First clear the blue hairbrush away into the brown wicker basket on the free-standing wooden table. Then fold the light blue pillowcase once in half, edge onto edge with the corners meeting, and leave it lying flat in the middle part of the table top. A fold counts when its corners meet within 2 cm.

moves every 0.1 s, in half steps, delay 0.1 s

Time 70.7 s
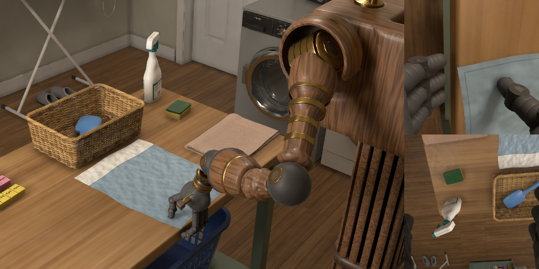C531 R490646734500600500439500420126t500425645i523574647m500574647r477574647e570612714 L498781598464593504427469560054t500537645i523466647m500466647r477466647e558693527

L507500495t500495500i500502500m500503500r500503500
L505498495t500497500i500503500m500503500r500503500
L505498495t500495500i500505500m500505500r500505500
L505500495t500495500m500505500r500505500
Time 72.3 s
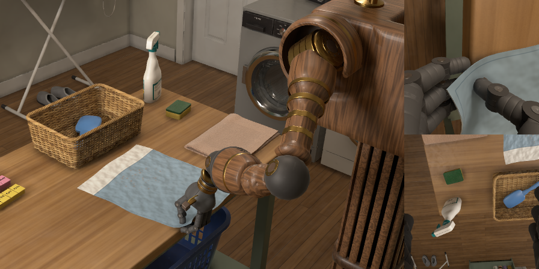C531 R490646734500600500439500420126t500425645i523574647m500574647r477574647e570612714 L501780596464593504427468560003t500510639i523490643m500490643r477490643e556687524

Lt500501502i500498502m500500501r500500501
Lt500503502r500499501
Lt500504503i500498501m500499501r500499501
Lt500505503i500498501r500498501
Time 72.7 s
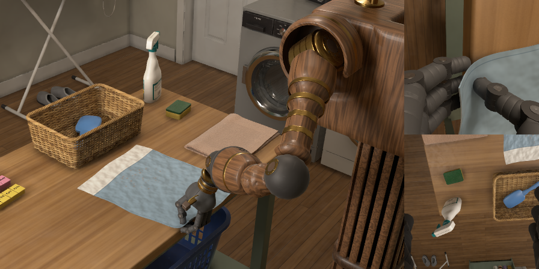C531 R490646734500600500439500420126t500425645i523574647m500574647r477574647e570612714 L501780595464593504427469560003t500511641i523490645m500490645r477490644e556687524

Lt500505503i500498501m500498501r500498501
Lt500506503i500498501
Lr500499501
hold
Lt500506503
L498502500500500500500t500504503
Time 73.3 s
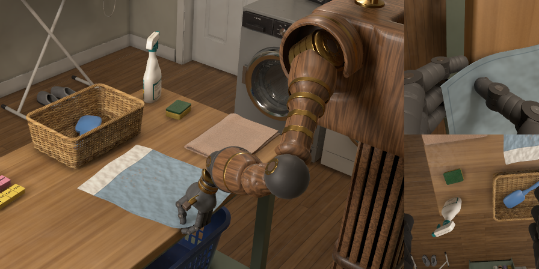C531 R490646734500600500439500420126t500425645i523574647m500574647r477574647e570612714 L502780595464593504427469560007t500512641i523487646m500488646r477487646e555686524

L498504498t500500501i500502499m500502499r500503499
L496504499498500498500t500495498i500505498m500505498r500505498
L497502496t500493498i500506498r500506498
L499500496i500504499m500504499
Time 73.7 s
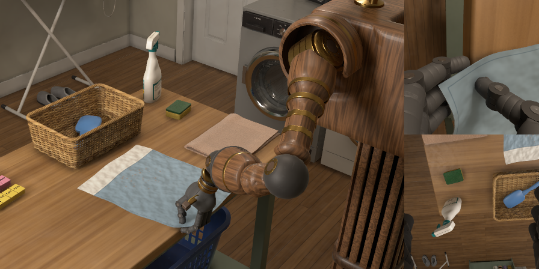C531 R490646734500600500439500420126t500425645i523574647m500574647r477574647e570612714 L501780595464593504427469561004t500512642i523490645m500490645r477490645e555686524

L499496496t500496499m500502500r500502499
L500494498t500495499i500501500m500503500r500503499
L500494500i500501500m500504499
L500492500t500499500i500500501m500502500r500502500
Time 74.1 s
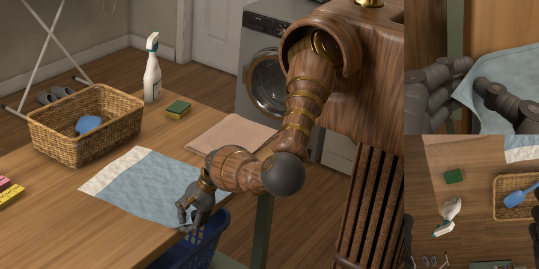C531 R489646734500600500439500420126t500425645i523574647m500574647r477574647e570612714 L501779595464593504427470561002t500510642i523492644m500491645r477491645e554685523

L500490500t500501501i500499501m500501500r500501501
L500488500
L500488500m500502500
L500490500t500499500r500501500
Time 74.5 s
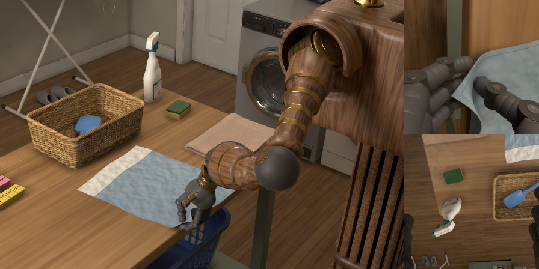C531 R489646734500600500439500420126t500425645i523574647m500574647r477574647e570612714 L501776595464593504427470561002t500511643i523492645m500491645r477492646e550681523

hold
Li500501500
Lm500502500r500501500
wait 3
L499490506499496496500t500498499
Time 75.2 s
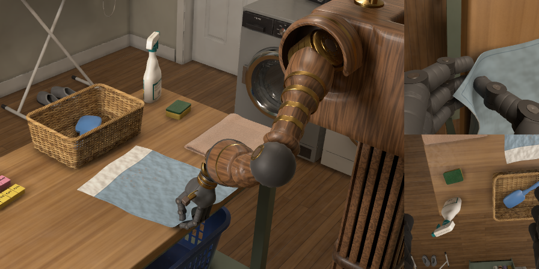C531 R489646734500600500439500420126t500425645i523574647m500574647r477574647e570612714 L501776595464593504427470561001t500511643i523493645m500492646r477493646e547678523

L498478511499490492500
L495470515496486490500
L491464520496484487500i500501500
L488460524495484485500t500498500
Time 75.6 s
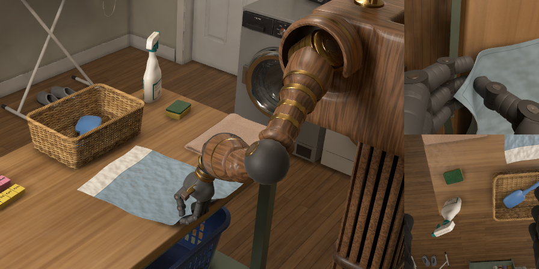C531 R489646734500600500439500420126t500425645i523574647m500574647r477574647e570612714 L501772597469595500421474556001t500511643i523493645m500492646r477493646e544678524

L484456525495482485500
L475452529497482484500m500502499r500501499
L463448531499482484500r500502499
L455452534499482484500t500498499m500503499
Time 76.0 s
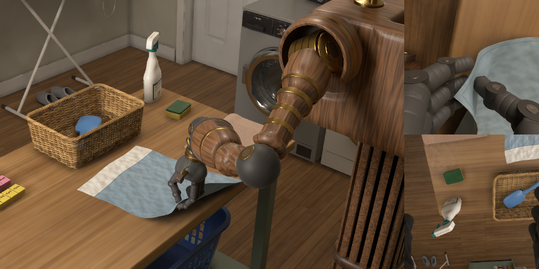C531 R489646734500600500439500420126t500425645i523574647m500574647r477574647e570612714 L497762603481598494412485545001t500511643i523493646m500492646r477492646e540684529

L449458535500484486500
L445468536503484493500t500497499i500502500
L441474537502484500500i500501500
L439480537503486504500
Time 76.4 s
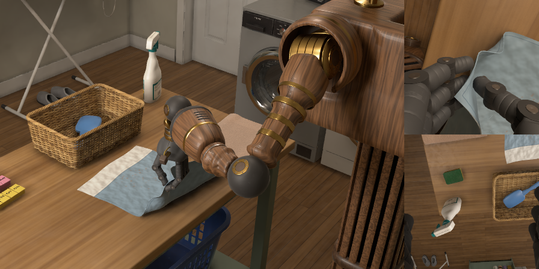C531 R489646734500600500439500420126t500425645i523574647m500574647r477574647e570612714 L486753610491599493406494533001t500511643i523493646m500492646r477493646e537700542

L437486537503488506500i500502499
L437492535503486506500
L437496533501486504500
L434502532496490499500
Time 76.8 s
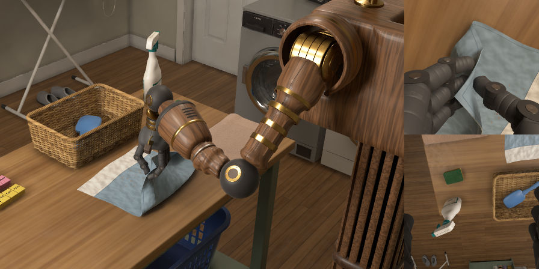C531 R489646734500600500439500420126t500425645i523574647m500574647r477574647e570612714 L472750619490599494403492523001t500510643i523493646m500492646r477493646e533713559

L433508532492492491500t500496498m500504498r500503499
L433514532492494487500t500494498i500502499m500505498
L432518530489494486500t500493497i500503499r500504499
L434522528487494486500t500492497i500504499m500506498
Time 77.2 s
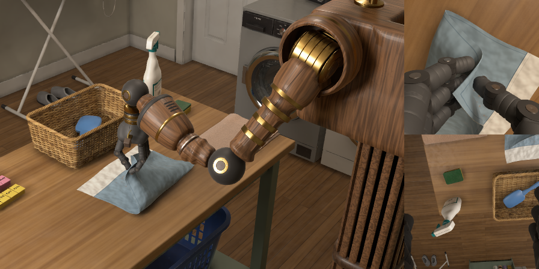C531 R489646734500600500439500420126t500425645i523574647m500574647r477574647e570612714 L458751626497599490401499517001t500510643i523493646m500492646r477493646e525718583

L435526525490496488500t500491496i500504498m500507497r500505498
L437530523493498493500
L440536519494498501500i500504498
L444544514495500507500
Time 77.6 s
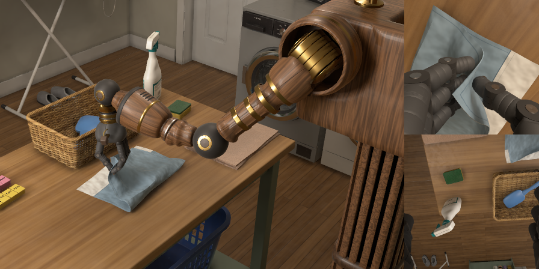C531 R489646734500600500439500420126t500425645i523574647m500574647r477574647e570612714 L443757632508598482401510513000t500510643i523494645m500492646r477493646e515712604

L447548511498500511500
L449548509498500513500
L453544508498500511500
L465536506500500510500
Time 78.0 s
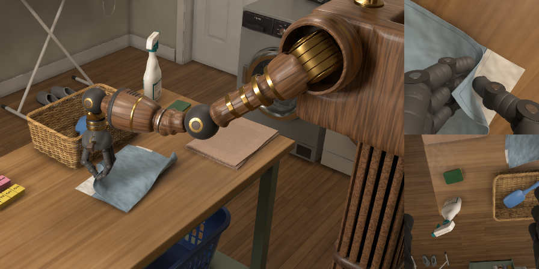C531 R489646734500600500439500420126t500425645i523574647m500574647r477574647e570612714 L432767635503598480401506513000t500510643i523494645m500492646r477493646e509704615

L474526503499502508500
L486514498r500505498
Lt500492497i500504499
Lt500496499i500502500m500504499r500503499
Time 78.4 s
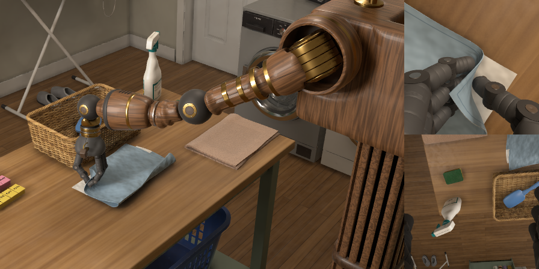C531 R489646734500600500439500420126t500425645i523574647m500574647r477574647e570612714 L426773637499598479401502514000t500510643i523494645m500492646r477493646e505697621

Lt500498500i500501500r500502500
hold
Lt500497499r500502499
Li500502499
Lt500496499
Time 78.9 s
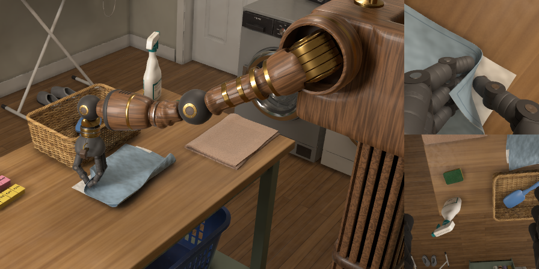C531 R489646734500600500439500420126t500425645i523574647m500574647r477574647e570612714 L426773636498598479401501514001t500510644i523493646m500492647r477493646e505697620

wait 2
Lr500503499
L502498500
L510488498500498498500m500505498
L521478494501498496500
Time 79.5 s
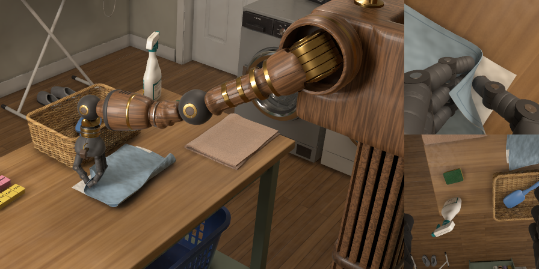C531 R489646734500600500439500420126t500425645i523574647m500574647r477574647e570612714 L426773636498598479401501514001t500510644i523493646m500492647r477493646e506697620

L535466490501500494500
L547456488501500492500t500495498i500503499r500503499
L553452487503500491500t500494498m500506498r500504499
L554452484502498489500t500493496i500504498m500507497r500505498
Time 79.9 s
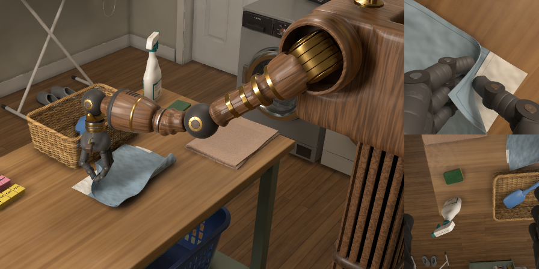C531 R489646734500600500439500420126t500425645i523574647m500574647r477574647e570612714 L433766635502598480401505513001t500510644i523493646m500492647r477494646e510706613

L555454480503498493500t500491496i500505498m500508497
L559460478506500499500t500490496r500506498
L564468473507502505500t500489495i500506498m500509496
L566474470508504509500r500506497
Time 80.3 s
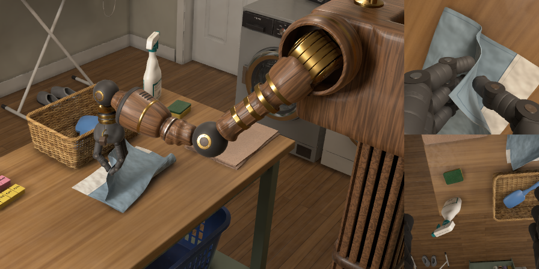C531 R489646734500600500439500420126t500425645i523574647m500574647r477574647e570612714 L445756631506598483401508513000t500510644i523494646m500492647r477494646e517713601

L567478468510504510500r500506497
L567478468510504512500
L564480469508504513500
L558482472508504511500
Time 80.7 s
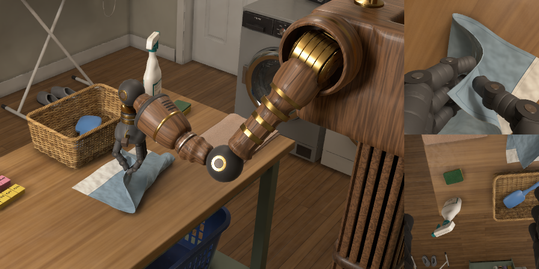C531 R490646734500600500439500420126t500425645i523574647m500574647r477574647e570612714 L460751624496599489401498517000t500510644i523495646m500492647r477496645e527718580

L545486478507504507500
L532490486505502505500
L517496493t500491497i500503499m500508497r500502500
Lt500495499i500501500m500506498r500499501
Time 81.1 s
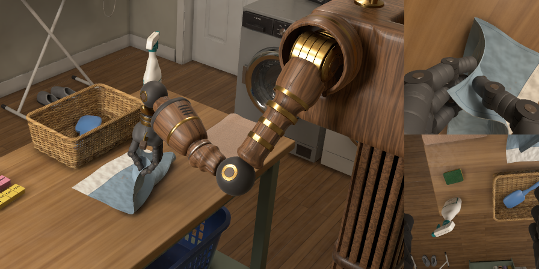C531 R490646733500600500439500420126t500425645i523574647m500574647r477574647e570612714 L470748619488599494402490519001t500510644i523496645m500492647r477498645e532713562

Lt500496499i500500499
Li500501500
Lr500501500
L502498500
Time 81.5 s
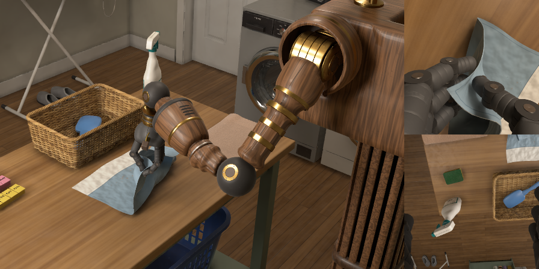C531 R489646734500600500439500420126t500425645i523574647m500574647r477574647e570612714 L470748619489599494402490519001t500510644i523495646m500491648r477497646e532713560

hold
hold
hold
Lt500495498
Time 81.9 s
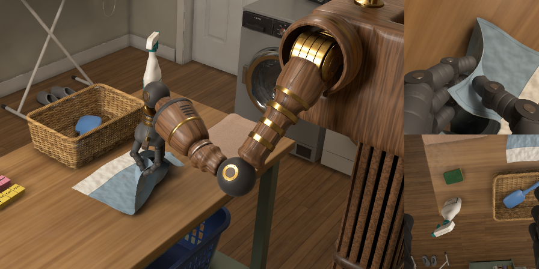C531 R489646734500600500439500420126t500425645i523574647m500574647r477574647e570612714 L471748619489599494402490519001t500510644i523495646m500491648r477497646e532713560

hold
hold
hold
hold
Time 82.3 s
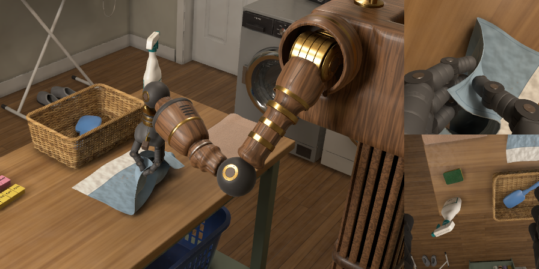C531 R489646734500600500439500420126t500425645i523574647m500574647r477574647e570612714 L471748619489599494402490519001t500510644i523495646m500491648r477497646e532713560

hold
hold
hold
hold
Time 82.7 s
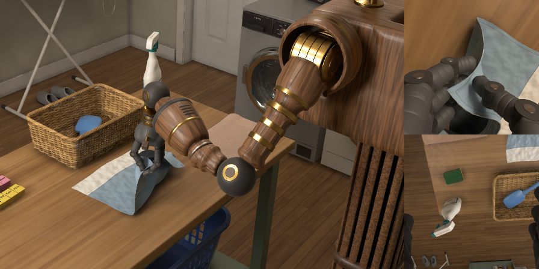C531 R489646734500600500439500420126t500425645i523574647m500574647r477574647e570612714 L471748619489599494402490519001t500510644i523495646m500491648r477497646e532713560

hold
hold
hold
hold
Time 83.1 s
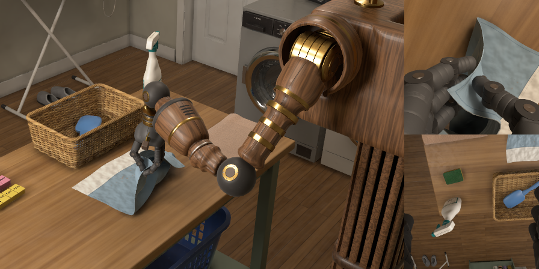C531 R489646734500600500439500420126t500425645i523574647m500574647r477574647e570612714 L471748619489599494402490519001t500510644i523495646m500491648r477497646e532713560

hold
hold
hold
hold
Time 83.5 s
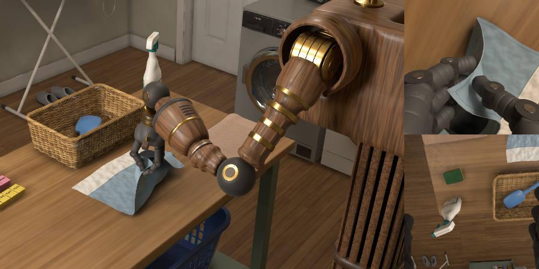C531 R489646734500600500439500420126t500425645i523574647m500574647r477574647e570612714 L471748619489599494402490519001t500510644i523495646m500491648r477497646e532713560

hold
hold
hold
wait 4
L510502488500504498500
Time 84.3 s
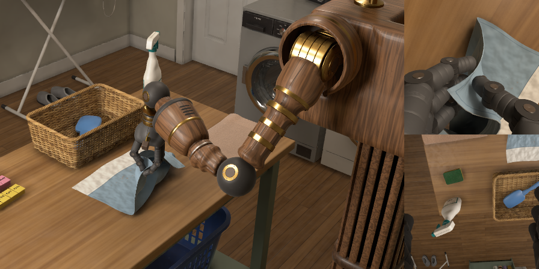C531 R489646734500600500439500420126t500425645i523574647m500574647r477574647e570612714 L471748619489599494402490519001t500510644i523495646m500491648r477497646e532713560

L522508474498508498500
L534512460496510499500
L542514452493512497500
L548518447491514495500
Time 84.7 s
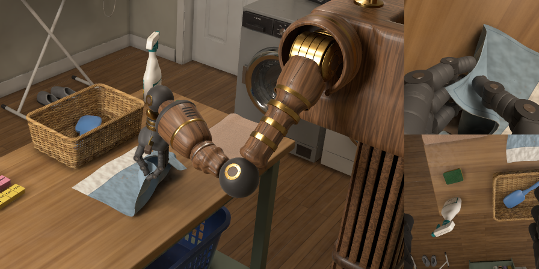C531 R489646734500600500439500420126t500425645i523574647m500574647r477574647e570612714 L475749614489599492403491524001t500510644i523495646m500491648r477497646e533708552

L546524447491514497500
L542530452492514503500
L539534457493516509500
L536538461494516513500
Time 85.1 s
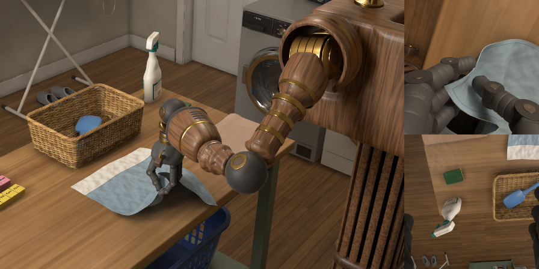C531 R489646734500600500439500420126t500425645i523574647m500574647r477574647e570612714 L485755602488598487406493535001t500510644i523495646m500491648r477497646e535692536

L534538464494514513500
L527532471496512511500
L519522480497508507500i500502499
L510512490498504502500
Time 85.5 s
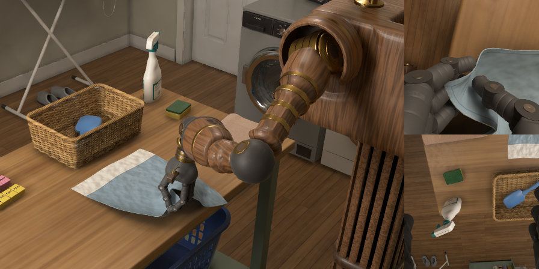C531 R490646734500600500439500420126t500425645i523574647m500574647r477574647e570612714 L492763595477596485412486545001t500510644i523495646m500491648r477497646e537680528

hold
hold
hold
hold
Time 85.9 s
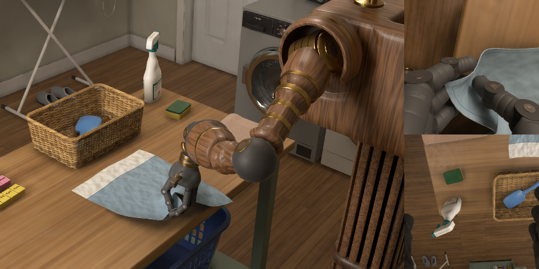C531 R489646734500600500439500420126t500425645i523574647m500574647r477574647e570612714 L493765593476596485413486547001t500510644i523495646m500491648r477497646e538679528

hold
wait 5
L491488506502498498500
L480476514503494493500
L468466524504490489500
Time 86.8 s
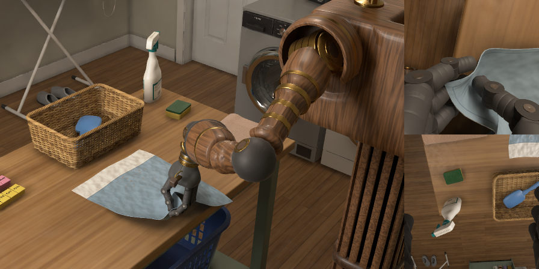C531 R490646734500600500439500420126t500425645i523574647m500574647r477574647e570612714 L492764594477596485413486546001t500510644i523495646m500491648r477497646e537678528

L460462529505488485500
L455460532507488484500
L451462535508488488500
L448468538507488495500
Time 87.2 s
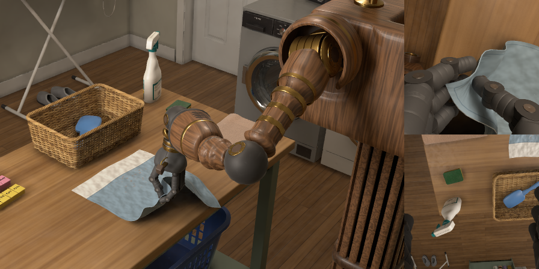C531 R489646734500600500439500420126t500425645i523574647m500574647r477574647e570612714 L484756600488599488408494538001t500510644i523495646m500491648r477497646e533685533

L446476540506486499500
L444484542505486503500m500507497
L442490543505488503500
L442496541502488500500
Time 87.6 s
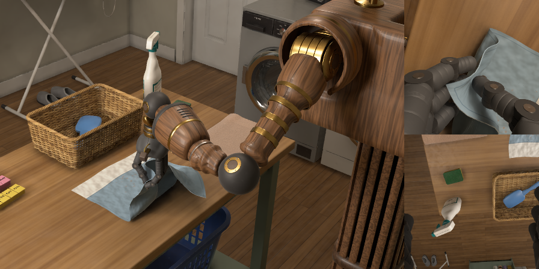C531 R489646734500600500439500420126t500425645i523574647m500574647r477574647e570612714 L472750609491599492404494528001t500510644i523495646m500491648r477497646e531702548

L440502541497490496500
L440510541493492493500
L442518541490492492500t500494497i500503499m500508497r500502499
L442522539490492490500t500492497m500509497
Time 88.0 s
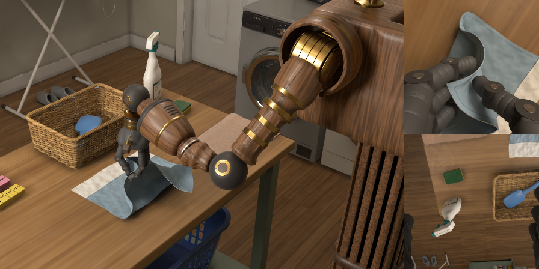C531 R489646734500600500439500420126t500425645i523574647m500574647r477574647e570612714 L459751618496599490402498521001t500510644i523495646m500491648r477497646e526715572

L441526537490494490500t500491496i500504498r500503498
L445532534491496493500t500490495i500504498m500510496
L448538529492496499500t500489495i500505498m500511496r500504498
L451544523494498503500
